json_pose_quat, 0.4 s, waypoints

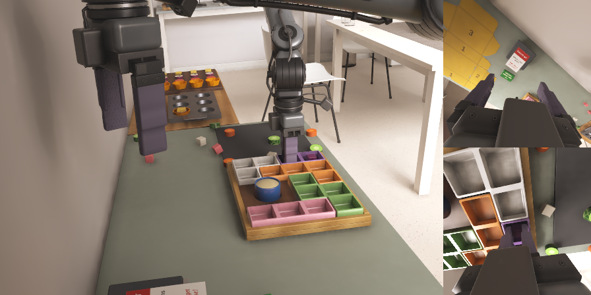R -28 -196 42, -1 0 -100, -27 -96 0, 21. L 394 187 337, 5 4 -100, 22 -98 -3, 94. Base. Camera 462 658 517, -32 -86 -41, -93 37 -7
{"right": {"position": [-0.028, -0.196, 0.042], "rotation": [0.000, -0.991, 0.135, 0.003], "gripper": 0.021}, "left": {"position": [0.394, 0.187, 0.337], "rotation": [0.018, -0.994, -0.108, -0.026], "gripper": 0.094}, "base": [0.000, 0.000, 0.000]}

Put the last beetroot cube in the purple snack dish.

{"right": {"position": [-0.028, -0.197, 0.039], "gripper": 0.036}}
